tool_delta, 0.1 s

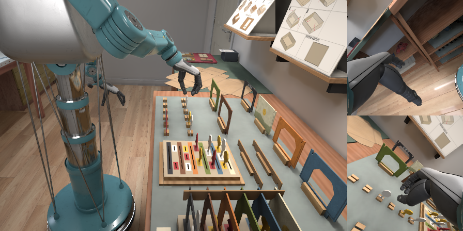R 82 349 831, 6 100 -1, 100 -6 4, 15, tips 15 32 124, 21 62 126, 4 61 125. L -327 599 1178, -1 100 0, -98 -1 -21, 96, tips 15 12 123, 21 -106 124, 4 -106 125. Base. Camera 1317, 3 49 87, 100 -5 0

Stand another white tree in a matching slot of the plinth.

R527499506500501498501t500500500i500500500m500500500 L500500500 B500500500
